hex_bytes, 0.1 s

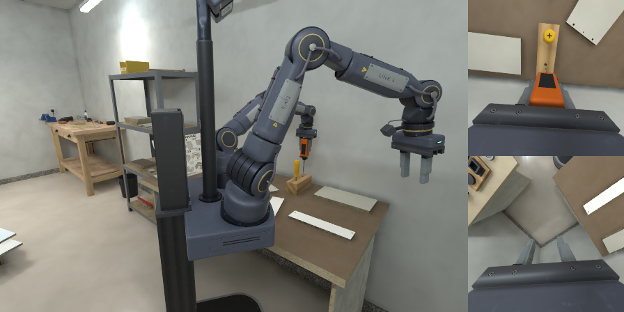R 502 240 621, 13 99 -1, -24 4 97, 45. L 423 353 1378, -1 100 -1, -75 0 66, 42. Base. Camera 597, 0 27 96, 100 1 0

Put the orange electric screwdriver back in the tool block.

80080080080080080097A8357EC84F800800800B5F800800800
